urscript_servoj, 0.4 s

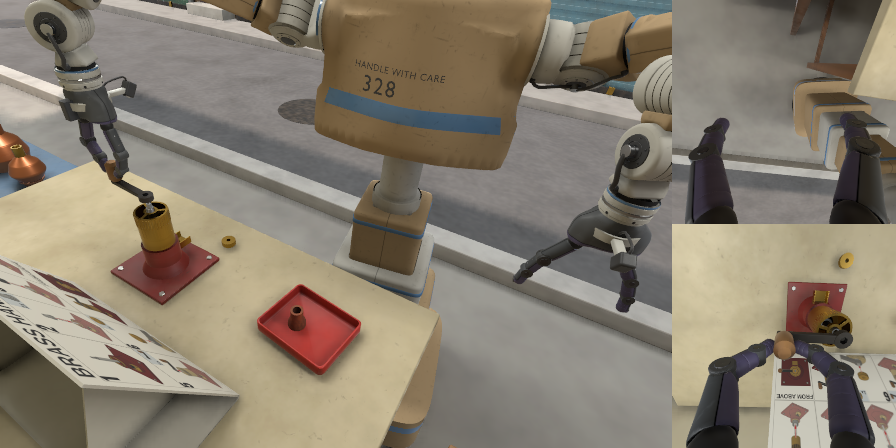R joints 129 50 -136 83 -78 25 37, 406 -472 1006, 0 0 -100, 19 98 0, 17, tips 0 -17 145, 0 17 146. L joints -51 135 44 121 -62 14 -110, 338 329 955, 0 0 -100, 0 -100 0, 126, tips 0 75 146, 0 -74 147. Torso joints 510. Base. Camera 842 93 1368, -76 -23 -61, -33 94 6
servoj([2.2553, 0.8789, -2.3656, 1.4483, -1.3673, 0.4319, 0.6445]) # right
rq_move(221) # right
set_thumb([0.000, -0.017, 0.145]) # right
set_index([0.000, 0.017, 0.146]) # right
servoj([-0.8850, 2.3632, 0.7689, 2.1196, -1.0831, 0.2398, -1.9285]) # left
rq_move(0) # left
set_thumb([0.000, 0.075, 0.146]) # left
set_index([0.000, -0.074, 0.147]) # left
set_torso([0.510])
set_base([0.000, 0.000, 0.0000])

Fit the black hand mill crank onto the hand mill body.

servoj([2.2320, 0.8923, -2.3614, 1.4612, -1.3466, 0.4112, 0.6556]) # right
rq_move(251) # right
set_thumb([0.000, 0.003, 0.136]) # right
set_index([0.000, -0.015, 0.129]) # right
set_base([0.000, 0.000, 0.0001])
